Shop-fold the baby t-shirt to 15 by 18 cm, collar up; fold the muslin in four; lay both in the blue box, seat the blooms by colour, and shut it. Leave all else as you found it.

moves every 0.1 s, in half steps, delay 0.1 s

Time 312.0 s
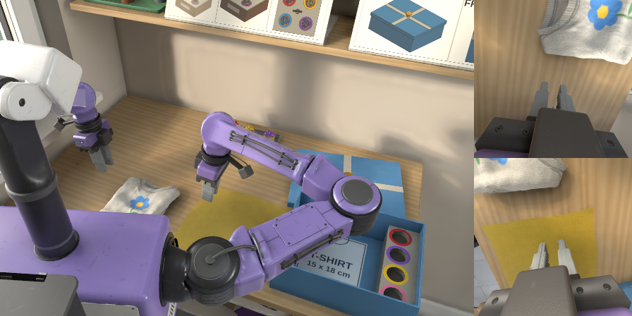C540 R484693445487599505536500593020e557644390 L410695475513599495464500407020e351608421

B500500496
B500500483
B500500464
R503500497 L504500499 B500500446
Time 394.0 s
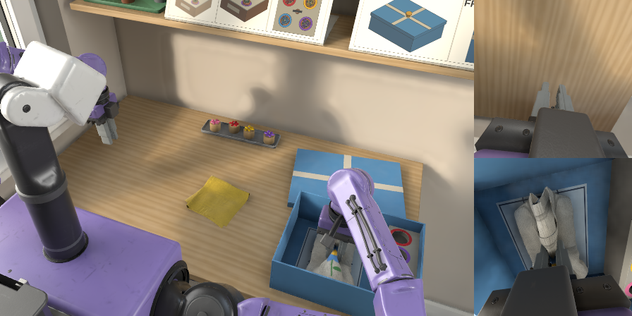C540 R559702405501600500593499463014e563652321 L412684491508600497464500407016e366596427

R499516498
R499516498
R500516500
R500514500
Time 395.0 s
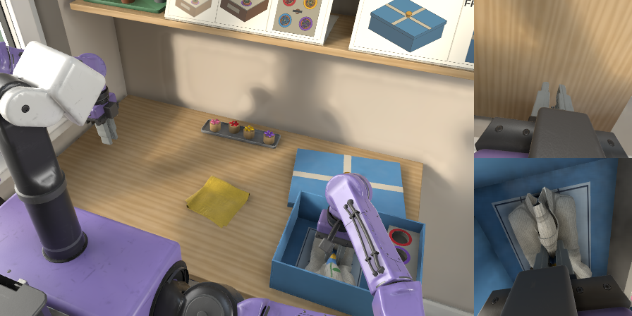C540 R559705405501600500593499463014e563652321 L411684491508600497464500407016e366596427

R501502502
hold
R500500500500500500497
hold
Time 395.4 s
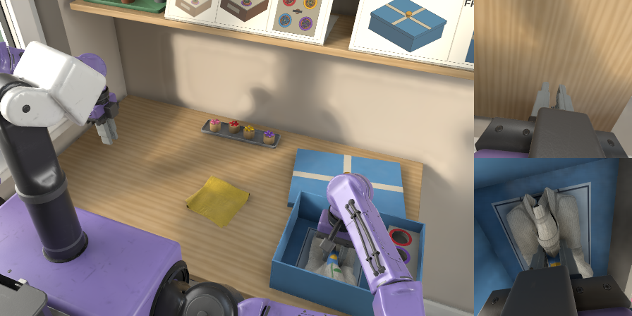C540 R559705405500600500593500463024e563652321 L412684491508600497464500407016e366596427

hold
R501502502500500500508
hold
hold
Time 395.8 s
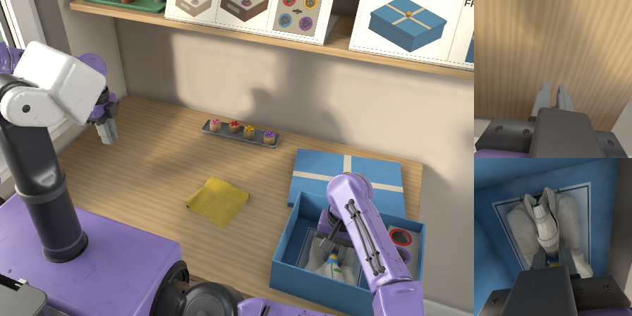C540 R559705405500600500593500463030e563652321 L412684491508600497464500407016e366596427

hold
R500500500500500500508
hold
R500500500500500500507
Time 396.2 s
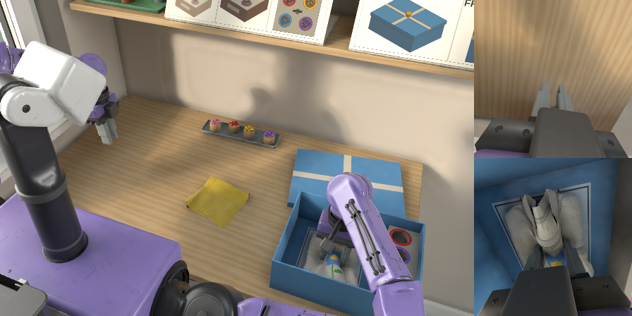C540 R559705405500600500593500463038e563652321 L412684491508600497464500407016e366596427

hold
R500502500500500500507
hold
R500502500500500500506
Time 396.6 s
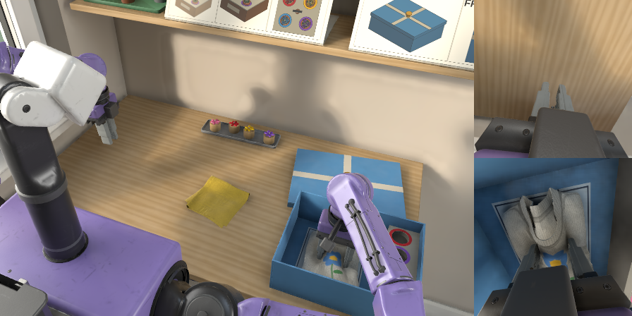C540 R559705405500600500593500463051e563652321 L412684491508600497464500407016e366596427

hold
R500500500500500500505
hold
R500500500500500500504
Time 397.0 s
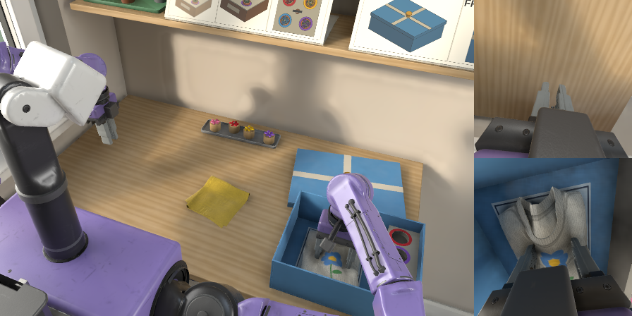C540 R559705405500600500593500463062e563652321 L412684491508600497464500407016e366596427

hold
R500500500500500500503
hold
hold
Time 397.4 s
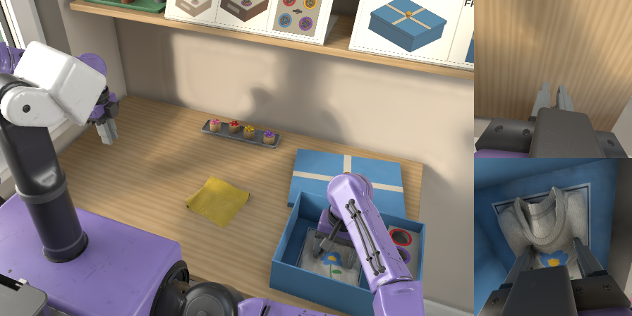C540 R559705405500600500593500463069e563652321 L412684491508600497464500407016e366596427

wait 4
R500498500
R500494500
R500488500
R500482500
R498474501
R498466501
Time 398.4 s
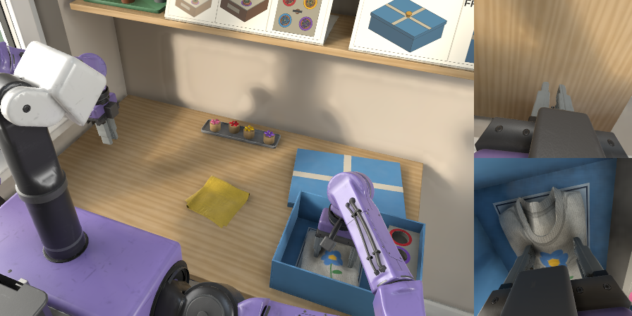C540 R559703405500600500593500463069e563652321 L412684491508600497464500407016e366596427

R498456501
R500450503
R500444503
R500444503
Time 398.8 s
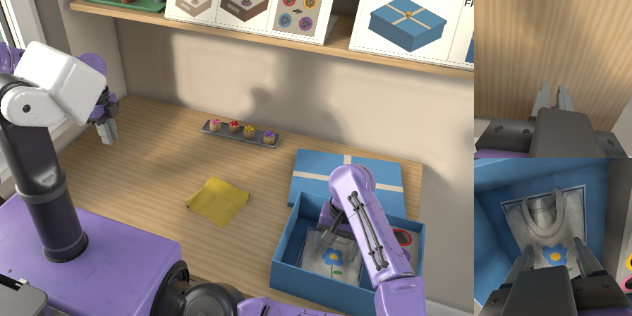C540 R559697405500600500593500463069e563650322 L412684491508600497464500407016e366596427

R500444503
R499446506
R493448511
R485448520500500500496
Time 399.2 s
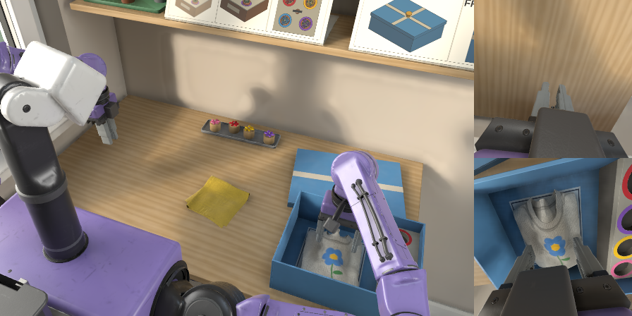C540 R559690406500600500593500463069e563649323 L412684491508600497464500407016e366596427

R474448529e503472536
R465446539500500500496e504468546
R457448542e502464553
R454452545
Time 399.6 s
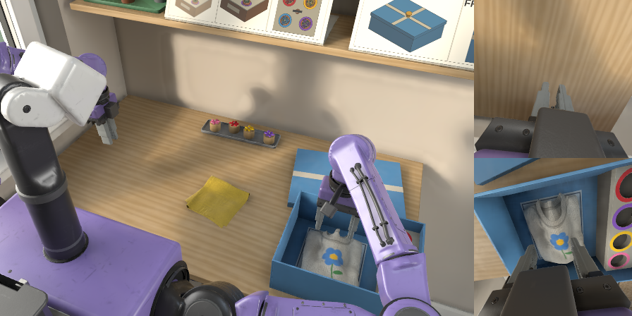C540 R556681410500600500593500463061e564643329 L412684491508600497464500407016e366596427

R459462538
R468472531
R480482519
hold
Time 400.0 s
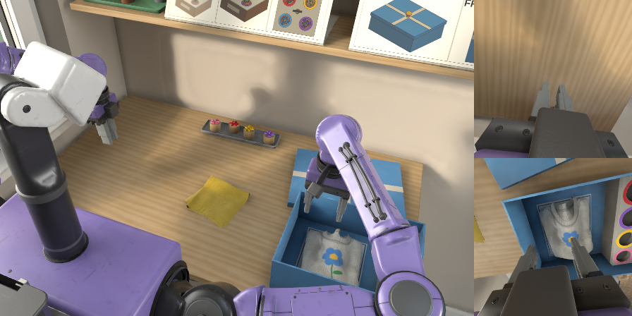C540 R550675415500600500593500463061e564639335 L412684491508600497464500407016e366596427

R495496504
hold
hold
R504504499
R510512497
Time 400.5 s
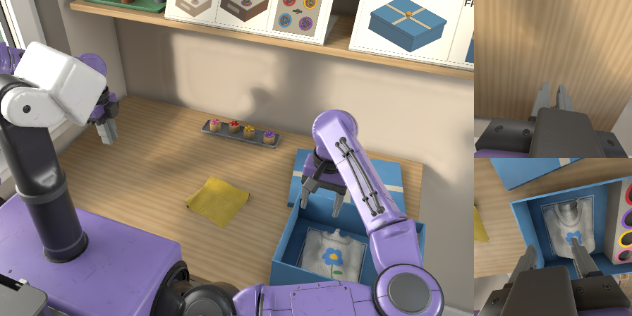C540 R549674417500600500593500463061e564638336 L412684491508600497464500407016e366596427

R521522494
R529534492500500500503
R538544490
R544552488
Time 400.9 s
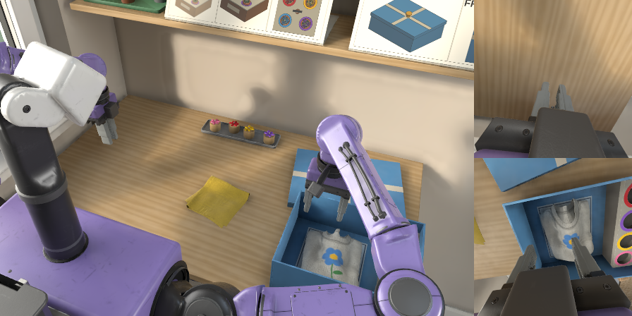C540 R553678416500600500593500463064e564640334 L412684491508600497464500407016e366596427

R546556486
R544558488
R538558490
R531556493500500500503
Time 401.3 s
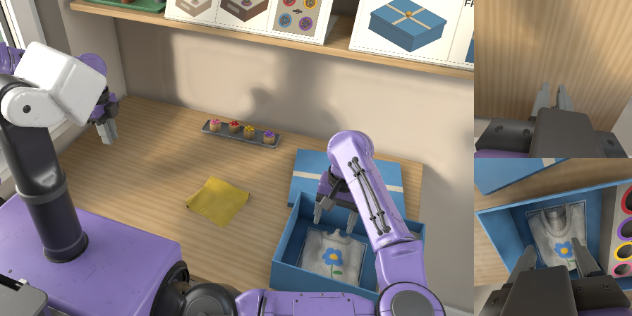C540 R559687414500600500593500463064e564644331 L412684491508600497464500407016e366596427

R522552495
R515550496
R509548498
R506546498
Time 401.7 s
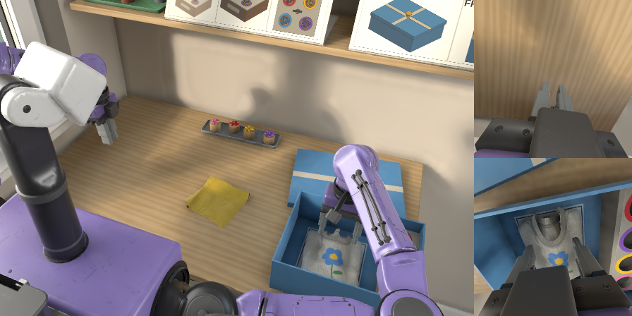C540 R562694413499600500593500463067e564646330 L412684491508600497464500407016e366596427

R504542499
R503538497
R502534499
R500530500
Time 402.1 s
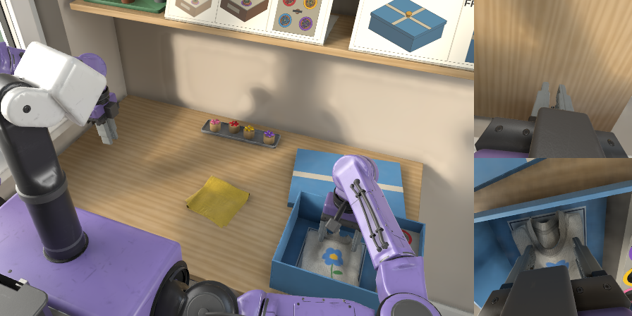C540 R563701413500600500593500463067e565648329 L412684491508600497464500407016e366596427

R500526500
R500524500
R500518500502500499497
R500514500
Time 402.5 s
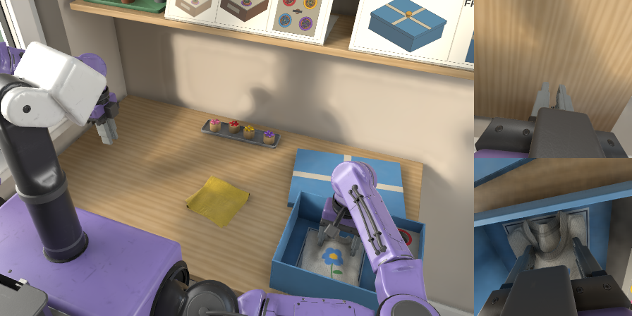C540 R563704413500600500593500463067e565648329 L412684491508600497464500407016e366596427

hold
hold
hold
hold
R500502500500500500503
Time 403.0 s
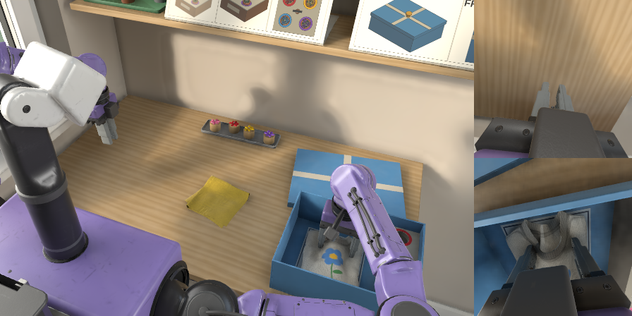C540 R563705413500600500593500463064e565649329 L412684491508600497464500407016e366596427

hold
hold
R500502500500500500497
hold
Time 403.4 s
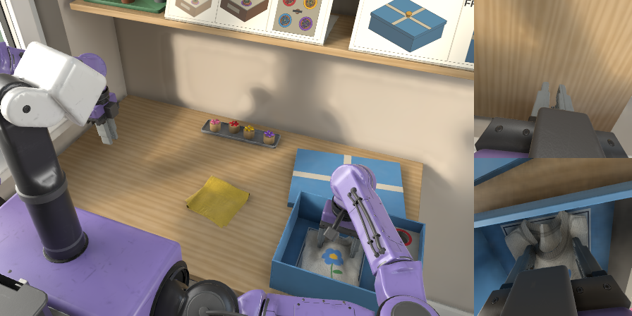C540 R563705413500600500593500463064e565649329 L412684491508600497464500407016e366596427

hold
R500502500499500498503
hold
R500502500500500500504
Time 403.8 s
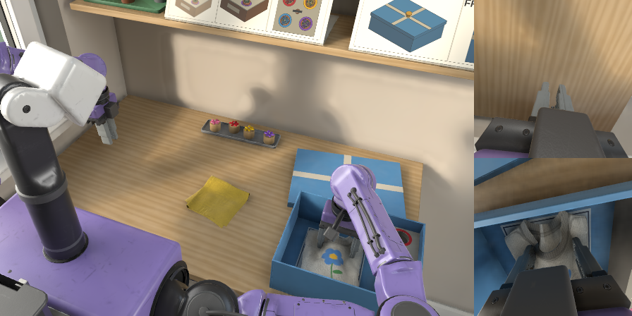C540 R563706413500600500593500463067e565649329 L412684491508600497464500407016e366596427

hold
R502502499500500500506
hold
R503500497500500500505
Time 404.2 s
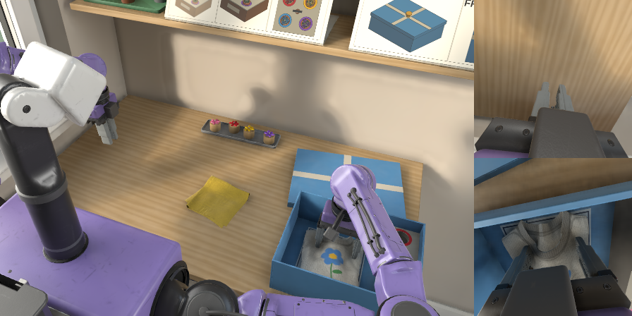C540 R563706413500600500593500463077e565649329 L412684491508600497464500407016e366596427

hold
R504500499500500500506
hold
R504500499500500500504
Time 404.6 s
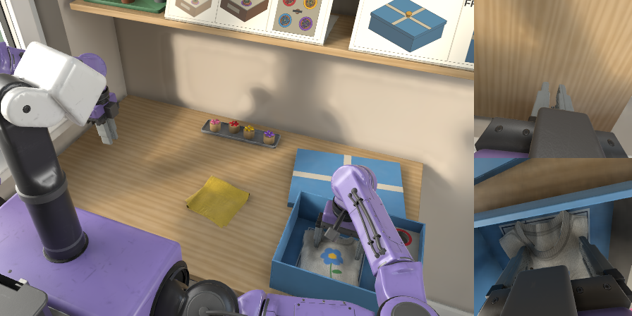C540 R563706413500600500593500463088e565649329 L412684491508600497464500407016e366596427

hold
hold
R502500499
hold
hold
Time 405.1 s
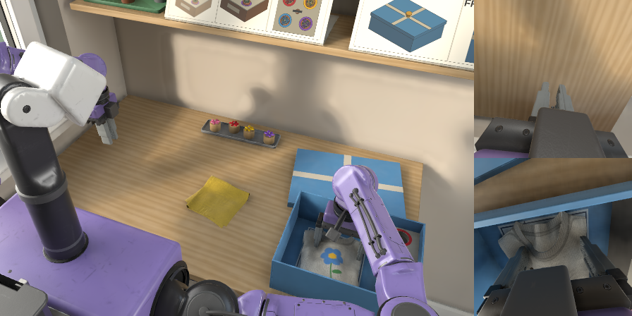C540 R564706412500600500593500463092e565649328 L412684491508600497464500407016e366596427

hold
R500498500
R500496500
R500490500
R500482500
R498468501
R498456501
